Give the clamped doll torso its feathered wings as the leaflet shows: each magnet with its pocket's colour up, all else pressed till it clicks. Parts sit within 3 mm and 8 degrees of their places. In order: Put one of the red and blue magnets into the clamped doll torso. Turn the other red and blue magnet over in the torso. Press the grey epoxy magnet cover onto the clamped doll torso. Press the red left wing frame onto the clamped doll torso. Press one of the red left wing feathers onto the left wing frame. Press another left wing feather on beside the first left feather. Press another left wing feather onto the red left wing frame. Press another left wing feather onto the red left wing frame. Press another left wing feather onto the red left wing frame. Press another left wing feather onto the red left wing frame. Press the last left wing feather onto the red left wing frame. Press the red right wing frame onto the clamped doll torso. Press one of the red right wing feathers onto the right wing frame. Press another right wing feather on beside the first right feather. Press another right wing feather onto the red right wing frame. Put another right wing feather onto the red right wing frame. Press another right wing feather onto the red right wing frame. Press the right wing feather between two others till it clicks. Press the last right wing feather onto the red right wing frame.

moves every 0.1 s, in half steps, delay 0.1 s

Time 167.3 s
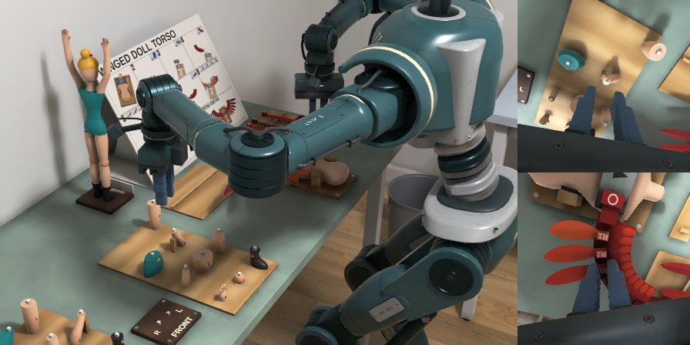C530 R537706658501600497400501498010e575644725 L458693558500600500527500596022e504638497

hold
R500502500
hold
R500494500
R498480502
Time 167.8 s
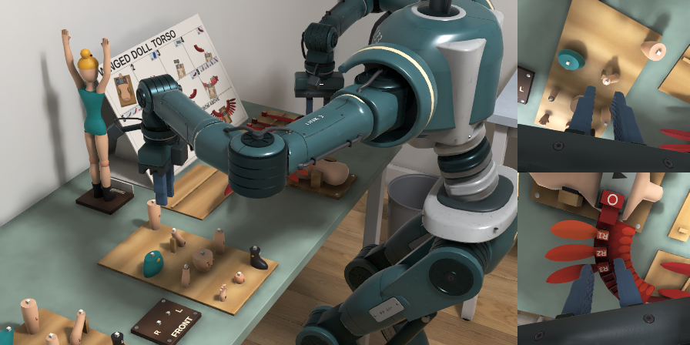C530 R537705658501600496400501498025e575644725 L459693558500600500527500596022e504638497

R493476505502502500500
R487482510502506500500
R478490519500508498500
R468496529500512500500
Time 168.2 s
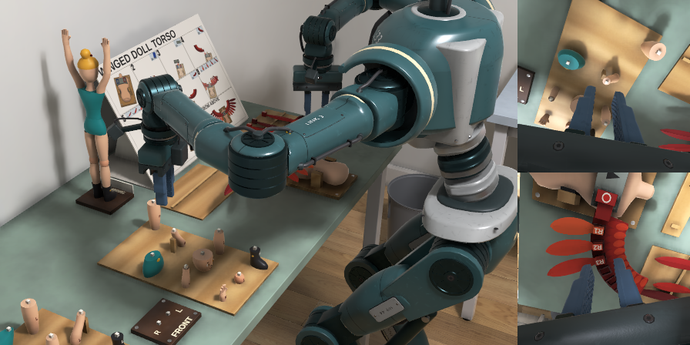C530 R535701660501600497400501500025e575641725 L459693557500600500527500596022e504638497

R456502534502514500500e503490504
R449504541502518500500
R442504548502520500500
R433504553502522502500
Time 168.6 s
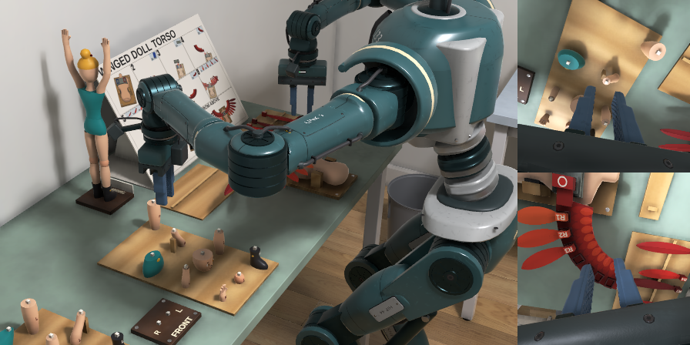C530 R526700667501600497401501511025e575640725 L459693557500600500527500596022e504638497

R429504558502524502500
R427504560502526500500
R433508555502524500500
R440518548502522502500
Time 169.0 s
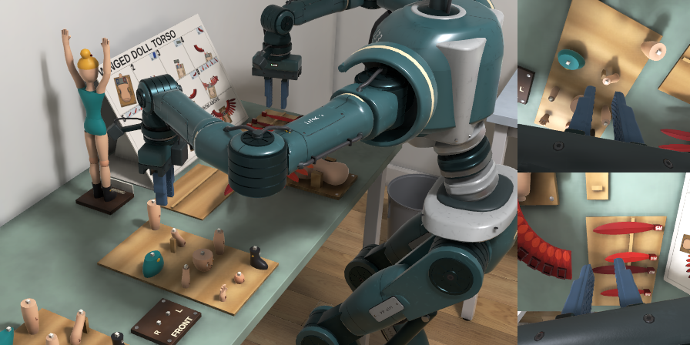C530 R511702680501600498404501530025e572641724 L459693558500600500527500596022e504638497

R447530541502518502500e480510487
R456544534502514502500e478510485
R467552527502512502500e482520486
R476550519500508502500e488526489
